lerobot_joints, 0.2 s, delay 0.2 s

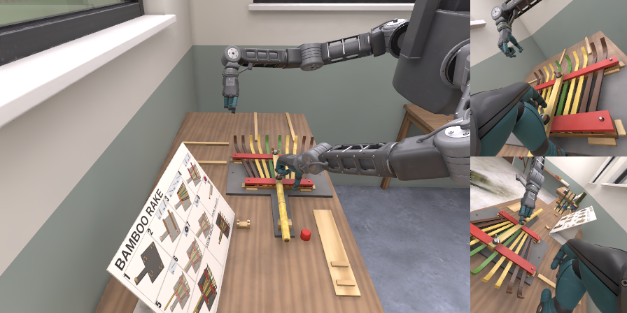R joints 68 20 -52 46 89 -84 -73, 666 -153 180, 0 0 -100, 0 100 0, 25, tips 16 19 106, 16 75 108, 6 43 74, -10 40 66. L joints 76 58 -112 110 78 -13 -10, 468 135 54, 10 -18 -98, -49 85 -21, 55, tips 15 0 124, 15 -98 124, 7 -44 74, -10 -40 66. Torso joints 398. Base. Camera 621 937 650, 3 -84 -54, -100 -4 0
{"right_j1.pos": 68.1, "right_j2.pos": 20.0, "right_j3.pos": -51.8, "right_j4.pos": 46.0, "right_j5.pos": 89.5, "right_j6.pos": -84.4, "right_j7.pos": -72.6, "right_grip.pos": 26, "right_thumb_x.pos": 15.9, "right_thumb_y.pos": 19.3, "right_thumb_z.pos": 106.5, "right_index_x.pos": 16.3, "right_index_y.pos": 74.7, "right_index_z.pos": 108.0, "right_middle_x.pos": 6.4, "right_middle_y.pos": 43.2, "right_middle_z.pos": 74.5, "right_ring_x.pos": -10.2, "right_ring_y.pos": 40.1, "right_ring_z.pos": 66.0, "left_j1.pos": 75.7, "left_j2.pos": 58.4, "left_j3.pos": -111.5, "left_j4.pos": 109.7, "left_j5.pos": 78.5, "left_j6.pos": -12.9, "left_j7.pos": -9.8, "left_grip.pos": 58, "left_thumb_x.pos": 15.2, "left_thumb_y.pos": -0.4, "left_thumb_z.pos": 124.4, "left_index_x.pos": 14.7, "left_index_y.pos": -97.7, "left_index_z.pos": 124.3, "left_middle_x.pos": 6.5, "left_middle_y.pos": -43.6, "left_middle_z.pos": 74.3, "left_ring_x.pos": -9.7, "left_ring_y.pos": -40.0, "left_ring_z.pos": 66.2, "t1.pos": 397.5, "forward.pos": 0.0, "left.pos": 0.0, "turn_left.pos": 0.0}

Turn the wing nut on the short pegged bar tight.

{"right_j1.pos": 68.1, "right_j2.pos": 20.0, "right_j3.pos": -51.8, "right_j4.pos": 46.0, "right_j5.pos": 89.5, "right_j6.pos": -84.4, "right_j7.pos": -72.6, "right_grip.pos": 26, "right_thumb_x.pos": 15.9, "right_thumb_y.pos": 19.1, "right_thumb_z.pos": 106.4, "right_index_x.pos": 16.3, "right_index_y.pos": 74.7, "right_index_z.pos": 108.0, "right_middle_x.pos": 6.4, "right_middle_y.pos": 43.2, "right_middle_z.pos": 74.6, "right_ring_x.pos": -10.2, "right_ring_y.pos": 40.1, "right_ring_z.pos": 66.1, "left_j1.pos": 77.2, "left_j2.pos": 62.0, "left_j3.pos": -114.3, "left_j4.pos": 112.7, "left_j5.pos": 78.4, "left_j6.pos": -11.7, "left_j7.pos": -11.0, "left_grip.pos": 55, "left_thumb_x.pos": 15.2, "left_thumb_y.pos": -0.6, "left_thumb_z.pos": 124.4, "left_index_x.pos": 15.3, "left_index_y.pos": -93.4, "left_index_z.pos": 125.0, "left_middle_x.pos": 6.6, "left_middle_y.pos": -43.6, "left_middle_z.pos": 74.4, "left_ring_x.pos": -9.7, "left_ring_y.pos": -40.0, "left_ring_z.pos": 65.5, "t1.pos": 397.5, "forward.pos": 0.2, "left.pos": 0.0, "turn_left.pos": 0.0}
